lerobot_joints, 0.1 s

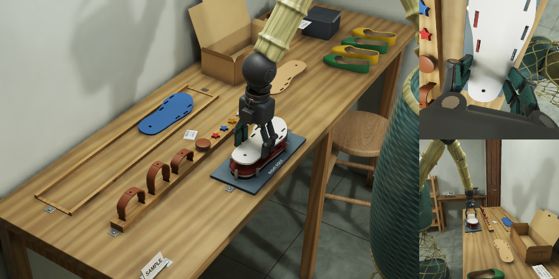R joints 145 18 24 131 -57 -34 164, 545 -130 76, 1 0 -100, -98 19 -1, 73. Torso joints 558. Base. Camera 41 1175 1080, 36 -73 -58, -90 -44 0
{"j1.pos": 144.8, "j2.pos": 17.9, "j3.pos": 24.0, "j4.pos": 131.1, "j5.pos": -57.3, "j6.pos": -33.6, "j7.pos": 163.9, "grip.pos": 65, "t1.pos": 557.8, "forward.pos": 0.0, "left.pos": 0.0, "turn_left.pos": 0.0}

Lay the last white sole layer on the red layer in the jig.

{"j1.pos": 144.9, "j2.pos": 15.8, "j3.pos": 22.5, "j4.pos": 131.0, "j5.pos": -56.0, "j6.pos": -31.3, "j7.pos": 162.7, "grip.pos": 57, "t1.pos": 557.7, "forward.pos": 0.0, "left.pos": 0.0, "turn_left.pos": 0.0}
